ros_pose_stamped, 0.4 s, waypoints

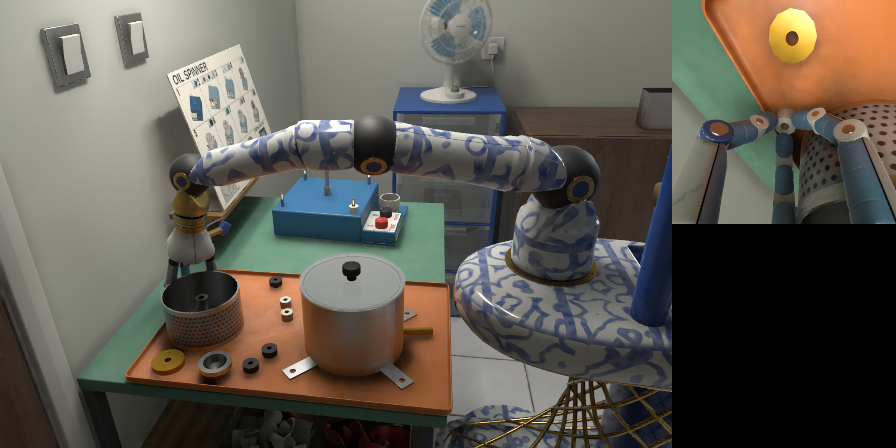R 741 101 26, 17 3 -98, -58 81 -8, 16, tips 0 -15 146, 15 8 146, -13 8 146. Base. Camera 280 899 594, 18 -88 -44, -98 -18 -4
pose: {position: {x: 0.7407, y: 0.1010, z: 0.0261}, orientation: {x: -0.310, y: 0.947, z: -0.014, w: 0.087}}
gripper: {position: 0.0156}
thumb: {thumb_x: 0.0000, thumb_y: -0.0152, thumb_z: 0.1459}
index: {index_x: 0.0153, index_y: 0.0081, index_z: 0.1459}
middle: {middle_x: -0.0127, middle_y: 0.0076, middle_z: 0.1463}
base: {forward: 0.0000, left: 0.0000, turn_left: 0.000}

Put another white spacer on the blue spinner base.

pose: {position: {x: 0.7368, y: 0.0911, z: 0.0272}, orientation: {x: -0.309, y: 0.947, z: -0.014, w: 0.086}}
gripper: {position: 0.0004}
thumb: {thumb_x: 0.0000, thumb_y: -0.0066, thumb_z: 0.1422}
index: {index_x: 0.0048, index_y: 0.0027, index_z: 0.1406}
middle: {middle_x: -0.0015, middle_y: 0.0012, middle_z: 0.1400}
base: {forward: 0.0001, left: 0.0000, turn_left: 0.000}
